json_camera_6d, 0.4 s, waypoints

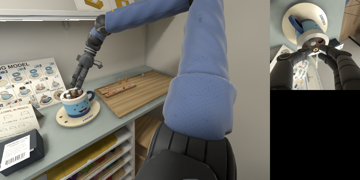R -313 -29 630, -40 91 7, 27 19 -94, 22, tips 0 -23 176, 15 21 178, -15 21 178. Base. Head -60 32. Camera 493, 0 -85 -53
{"arm": {"position": [-0.313, -0.029, 0.630], "rotation": [0.876, 0.358, 0.323, 0.269, 0.194, -0.943], "gripper": 0.022, "thumb": [0.000, -0.023, 0.176], "index": [0.015, 0.021, 0.178], "middle": [-0.015, 0.021, 0.178]}, "base": [0.000, 0.000, 0.000], "head": [-1.040, 0.553]}

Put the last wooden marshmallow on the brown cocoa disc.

{"arm": {"position": [-0.293, -0.032, 0.637], "rotation": [0.871, 0.320, 0.373, 0.309, 0.234, -0.922], "gripper": 0.025, "thumb": [0.000, -0.025, 0.177], "index": [0.015, 0.024, 0.178], "middle": [-0.015, 0.023, 0.178]}, "base": [0.000, 0.000, 0.000], "head": [-1.040, 0.553]}
